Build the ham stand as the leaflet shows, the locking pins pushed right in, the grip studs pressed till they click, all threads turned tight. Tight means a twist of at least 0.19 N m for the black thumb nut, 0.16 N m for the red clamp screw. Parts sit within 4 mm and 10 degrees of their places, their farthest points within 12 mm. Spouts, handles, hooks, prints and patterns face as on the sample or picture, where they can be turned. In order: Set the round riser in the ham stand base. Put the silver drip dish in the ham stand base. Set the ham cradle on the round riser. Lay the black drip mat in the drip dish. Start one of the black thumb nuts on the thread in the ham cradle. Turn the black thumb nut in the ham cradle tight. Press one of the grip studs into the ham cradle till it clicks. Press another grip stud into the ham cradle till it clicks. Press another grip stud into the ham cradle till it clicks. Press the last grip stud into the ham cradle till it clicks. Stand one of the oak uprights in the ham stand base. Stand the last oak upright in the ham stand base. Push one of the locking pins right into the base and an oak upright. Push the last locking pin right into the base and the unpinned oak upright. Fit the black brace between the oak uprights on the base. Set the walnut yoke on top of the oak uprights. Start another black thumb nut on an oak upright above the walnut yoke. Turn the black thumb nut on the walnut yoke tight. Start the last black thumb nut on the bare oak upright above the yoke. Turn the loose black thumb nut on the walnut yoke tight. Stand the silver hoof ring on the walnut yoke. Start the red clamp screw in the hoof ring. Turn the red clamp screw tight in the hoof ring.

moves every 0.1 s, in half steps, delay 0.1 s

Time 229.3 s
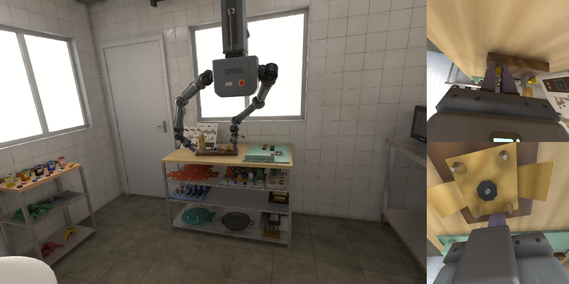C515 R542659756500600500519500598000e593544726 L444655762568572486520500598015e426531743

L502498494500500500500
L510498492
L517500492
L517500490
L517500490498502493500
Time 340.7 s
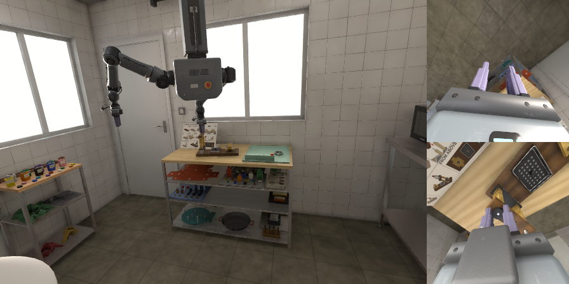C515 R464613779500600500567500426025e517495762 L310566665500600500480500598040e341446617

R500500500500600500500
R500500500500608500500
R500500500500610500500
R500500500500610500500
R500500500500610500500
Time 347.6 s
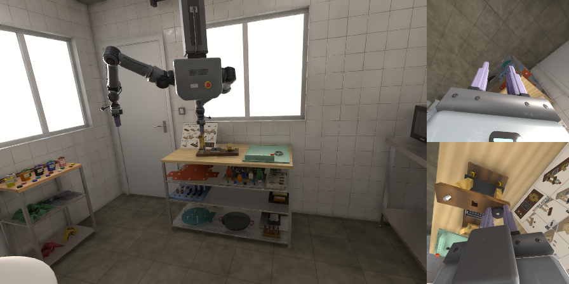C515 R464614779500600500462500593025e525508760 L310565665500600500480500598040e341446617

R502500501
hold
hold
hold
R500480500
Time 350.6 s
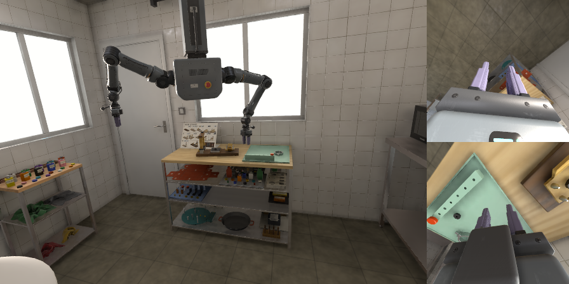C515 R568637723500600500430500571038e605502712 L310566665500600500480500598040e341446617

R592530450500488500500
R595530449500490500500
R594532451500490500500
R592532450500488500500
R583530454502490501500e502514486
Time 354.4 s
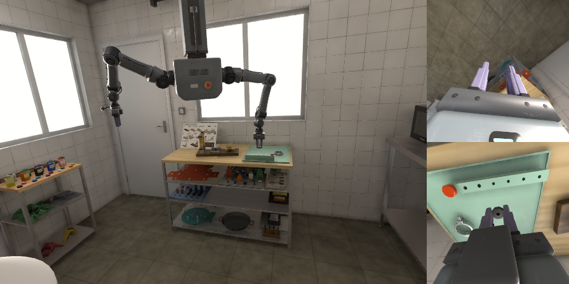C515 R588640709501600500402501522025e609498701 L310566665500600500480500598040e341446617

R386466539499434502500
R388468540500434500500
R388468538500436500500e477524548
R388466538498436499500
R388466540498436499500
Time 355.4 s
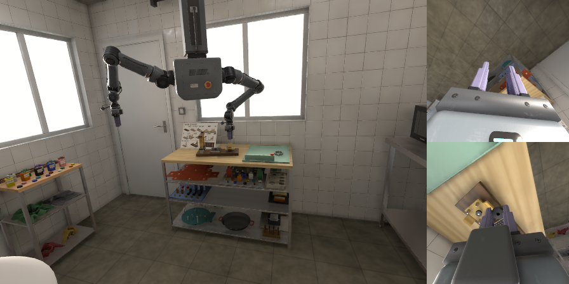C515 R526622730500600500448500415025e592511728 L310566665500600500480500598040e341446618

R390466541500436500500
R388466538500434500500
R386466538500434500500
R386466538500436500500
R388466540500436500500
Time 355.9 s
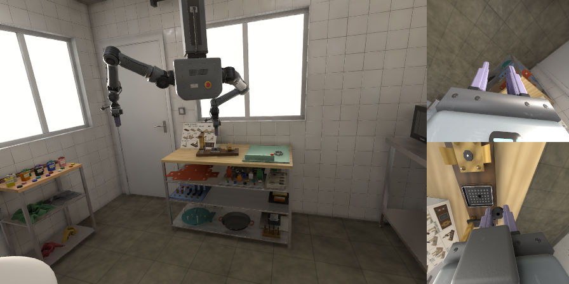C515 R495612741500600500508500400025e565513750 L310566665500600500480500598040e341446618

R388466538498436499500
R391468537500438500500
R399472535500442500500e398466524
R413478530500450500500e408456519
R440494521499466502500e433468509
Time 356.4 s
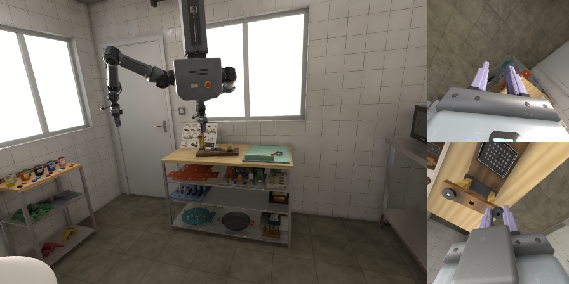C515 R466604751501600500561499421025e535507760 L310566665500600500480500598040e341446617

R468512510499482502500
R489512503500492500500
hold
hold
hold
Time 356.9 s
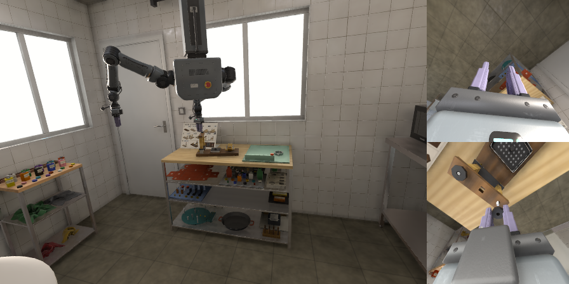C515 R460605753501600500571499430025e525503761 L310566665500600500480500598040e341446618

R503510503
R505518505499500502500
R505514503
hold
hold
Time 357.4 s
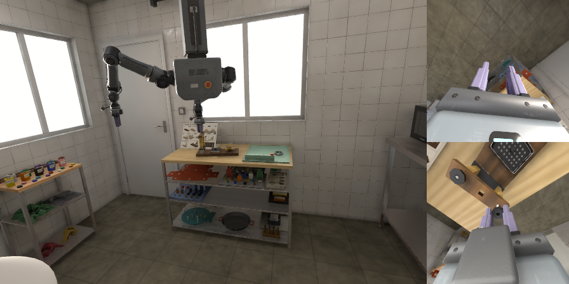C515 R461607754500600500571500430025e526505761 L310566665500600500480500598040e341446618

hold
R498502499
R498506499
R498510499
R498512499502500501500
R498512499
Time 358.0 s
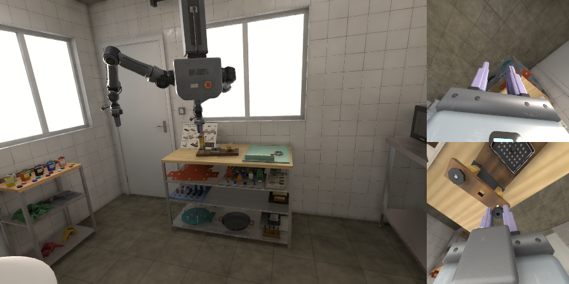C515 R461609754500600500571500430025e525505761 L310566665500600500480500598040e341446618

R501512498
R502510501
R502514501
R502518499
R501500496
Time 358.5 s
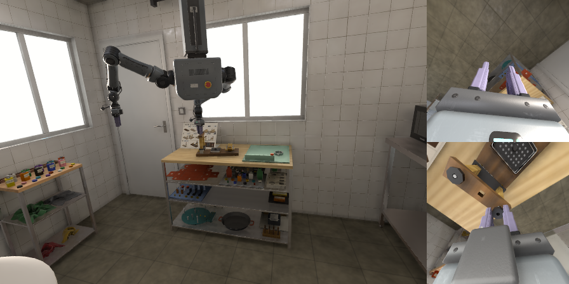C515 R460610754500600501571501430025e525506760 L310566665500600500480500598040e341446618

R503500497
hold
hold
hold
hold
R502492499
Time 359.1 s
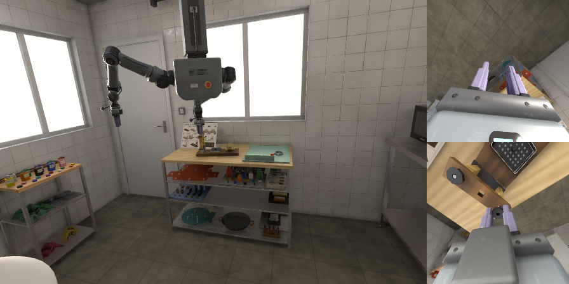C515 R460610754500600500571501430025e525506760 L310565665500600500480500598040e341446617

R502484499
R500488500
R498496499
hold
hold
hold
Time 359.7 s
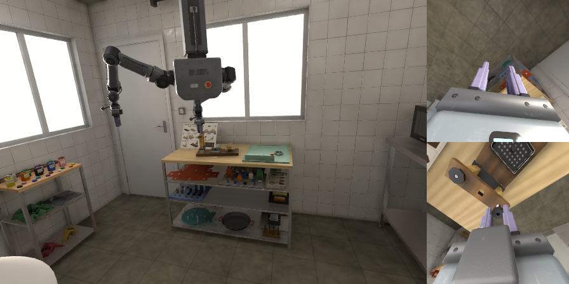C515 R461608754500600500571501430025e525505761 L310565665500600500480500598040e341446618

R500504500
R500508500498500499500
R500510500
R500510500
R500512500
R500512500
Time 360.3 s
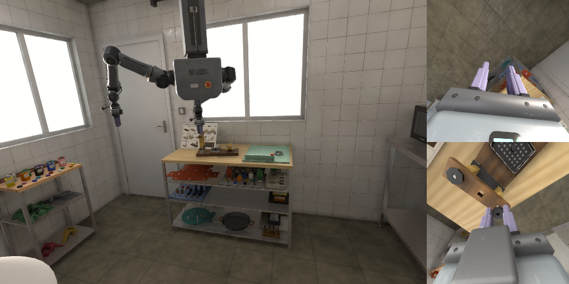C515 R460610754500600500571500430025e525506760 L310566665500600500480500598040e341446618

R500512500
R500510500
R500510500
R500510500
R502512501
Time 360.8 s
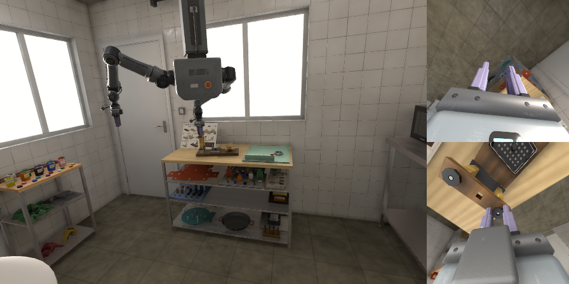C515 R460613754500600500571500430025e524508760 L310565665500600500480500598040e341446618

R501500498
R501500498
hold
hold
hold
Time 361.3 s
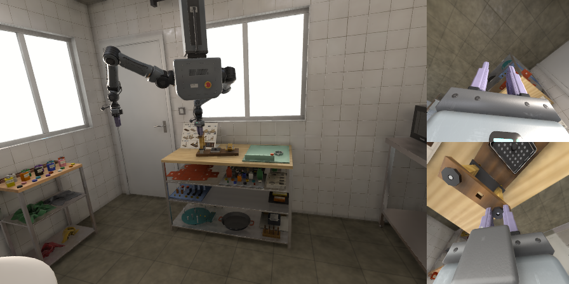C515 R460613753500600500571500430025e524508760 L310566665500600500480500598040e341446618

hold
R500500500500504500500
R500500500500528500500
R502500501500558500500
R500500500500584500500
R500500500500602500500
R501500498500610500500
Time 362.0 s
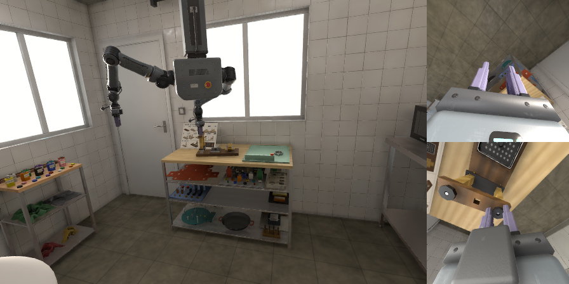C515 R461613754500600500538500408025e526511759 L310566665500600500480500598040e341446618

R501500498500612500500
R499500498500612500500e501510496
R498500499500612500500e496498501
R498500499498612499500e496496501
R498500499498614499500e498502499
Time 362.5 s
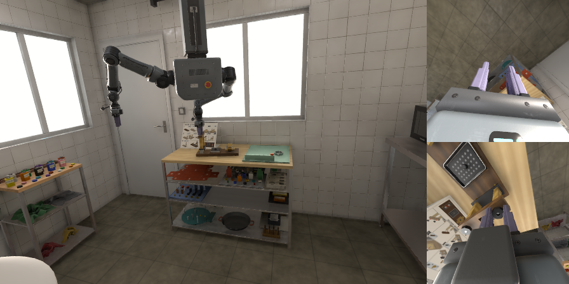C515 R461613753500600501439501421025e528516757 L310565665500600500480500598040e341446618

R499500498500614500500e498500499
R499500498499612502500e499496502
R498500499499612502500e500500500
R498500499499614502500e500502500
R498500499500614500500e501504498
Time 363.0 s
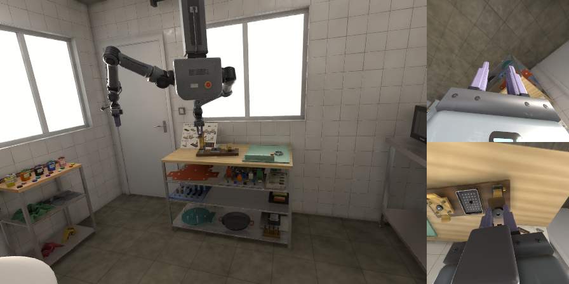C515 R460613753500600500401500515025e527516757 L310566665500600500480500598040e341446618

R498500501499612502500e501504498
R498500501499612502500e502502499
R498500501499612502500e499494502
R498500501499612502500e502500501
R499500502499612502500e502500501
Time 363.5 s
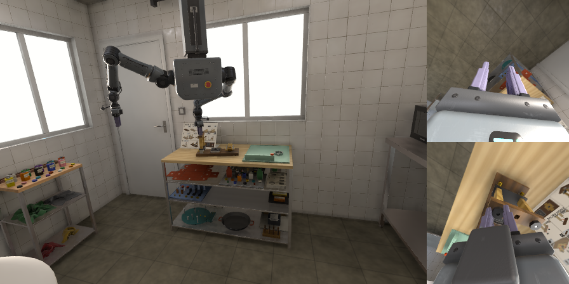C515 R460613753501600500465500594025e527516757 L310566665500600500480500598040e341446618

R499500502502614501500e505506497
R499500502502614501500e502500501
R499500502500612500500e504504499
R499500502499608502500
R500500500502594501500
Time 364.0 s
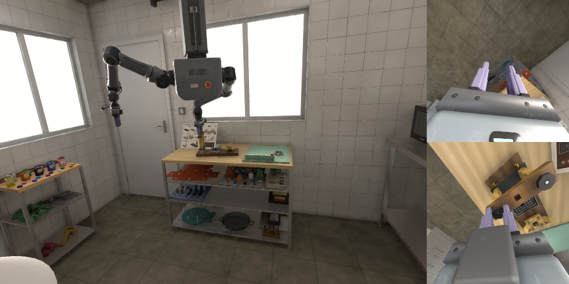C515 R460613754501600499565500576025e527516757 L310566665500600500480500598040e341446618

R500500500502572501500
R500500500502540501500e505506497
hold
hold
R499500502
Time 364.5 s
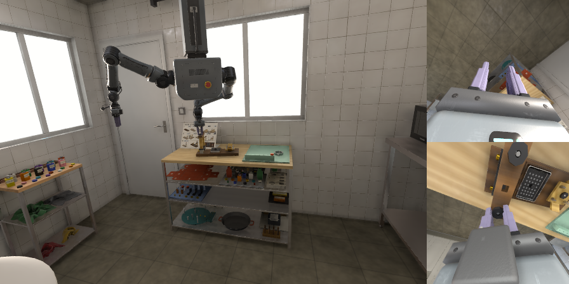C515 R460613754500600500595500531025e529520755 L310566665500600500480500598040e341446618

R499500502500500500510
R499500502500502500507
hold
hold
R501502498500494500500
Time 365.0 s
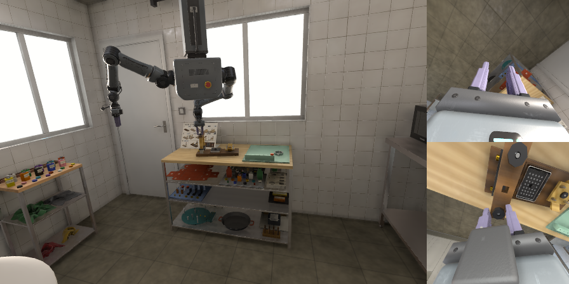C515 R460613754500600500595500530035e529520755 L310566665500600500480500598040e341446618

R501500498500472500500
R500500500500444500500
R500500500500418500500
R500500500500400500500e492470512
R500500500499392502500
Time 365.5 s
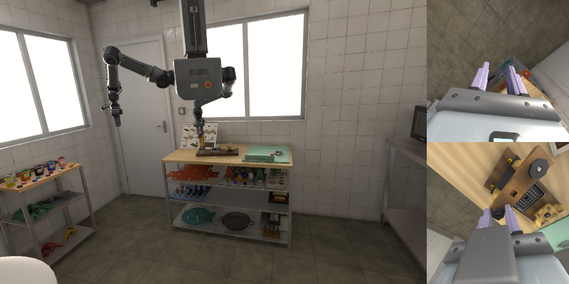C515 R460613754500600500570500571032e528518756 L310566665500600500480500598040e341446618

R502500501500390500500
R502500499500390500500e487468511
R500498500500390500500
R499498502500390500500
R500500500500390500500
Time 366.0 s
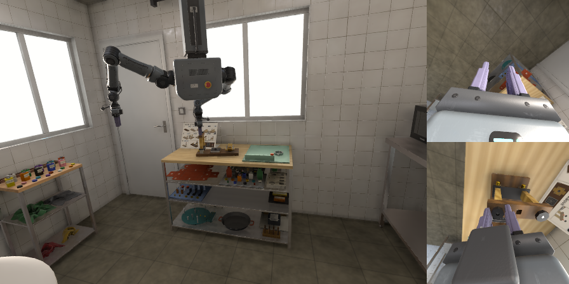C515 R460613754500600500474500596032e525509760 L310566665500600500480500598040e341446617

R500500500500390500500e479466507
R500500500500390500500
R500500500500390500500
R502500499500390500500e478464504
R500500500500390500500
